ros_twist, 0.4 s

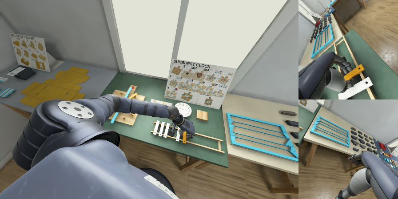R 351 -481 242, 0 0 -100, 100 0 0, 96, tips 15 -12 123, 21 106 124, 4 106 125, -13 107 122, -28 104 102. L 447 37 23, 2 -5 -100, -37 93 -5, 19, tips 15 -30 125, 24 -64 125, 6 -64 125, -10 -40 66, -21 -39 59. Base. Head 39 52. Camera 109 47 704, 48 39 -78, 63 -78 0

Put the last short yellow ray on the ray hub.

right_twist: {linear: {x: 0.000, y: 0.000, z: 0.000}, angular: {x: 0.00, y: 0.00, z: 0.00}}
right_gripper: {position: 0.096}
right_thumb: {thumb_x: 0.000, thumb_y: 0.000, thumb_z: 0.000}
right_index: {index_x: 0.000, index_y: 0.000, index_z: 0.000}
right_middle: {middle_x: 0.000, middle_y: 0.000, middle_z: 0.000}
right_ring: {ring_x: 0.000, ring_y: 0.000, ring_z: 0.000}
right_little: {little_x: 0.000, little_y: 0.000, little_z: 0.000}
left_twist: {linear: {x: 0.000, y: 0.000, z: 0.000}, angular: {x: 0.00, y: 0.00, z: 0.00}}
left_gripper: {position: 0.000}
left_thumb: {thumb_x: 0.000, thumb_y: -0.013, thumb_z: 0.002}
left_index: {index_x: 0.000, index_y: 0.010, index_z: 0.003}
left_middle: {middle_x: 0.000, middle_y: 0.014, middle_z: 0.001}
left_ring: {ring_x: 0.000, ring_y: 0.000, ring_z: 0.000}
left_little: {little_x: 0.000, little_y: 0.000, little_z: 0.000}
cmd_vel: {linear: {x: 0.000, y: 0.000}, angular: {z: 0.000}}
head: {pan: 0.00, tilt: 0.00}
